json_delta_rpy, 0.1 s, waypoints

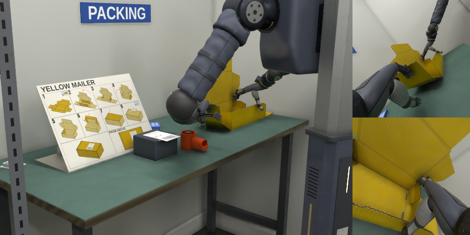R 645 -222 64, 16 5 -99, 93 32 17, 96, tips 15 -36 106, 21 130 107, 4 130 108, -13 131 104, -31 125 83. L 480 105 76, 52 -50 -69, -50 48 -72, 62, tips 15 -8 125, 24 -86 126, 6 -86 125, -10 -40 66, -21 -39 60. Base. Camera -991 974 486, 87 -43 -23, -44 -90 0

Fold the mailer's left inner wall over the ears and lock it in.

{"right": {"position": {"x": -3.8, "y": -1.6, "z": -11.3}, "rotation": {"roll": -0.6, "pitch": 2.4, "yaw": -0.3}, "thumb": {"thumb_x": 0.0, "thumb_y": 0.3, "thumb_z": 0.5}, "middle": {"middle_x": 0.0, "middle_y": -10.7, "middle_z": 6.1}, "little": {"little_x": 0.5, "little_y": -0.2, "little_z": 0.3}}, "left": {"position": {"x": 6.3, "y": -9.8, "z": 6.0}, "rotation": {"roll": -1.1, "pitch": -1.0, "yaw": -0.8}, "grip": 0.64, "thumb": {"thumb_x": 0.1, "thumb_y": -0.1, "thumb_z": 0.0}, "index": {"index_x": -0.9, "index_y": 0.2, "index_z": 0.0}, "middle": {"middle_x": 0.0, "middle_y": -0.1, "middle_z": 0.0}, "little": {"little_x": 0.2, "little_y": 0.0, "little_z": 0.1}}, "base": {"forward": 0.1, "left": 0.0, "turn_left": 0.0}}
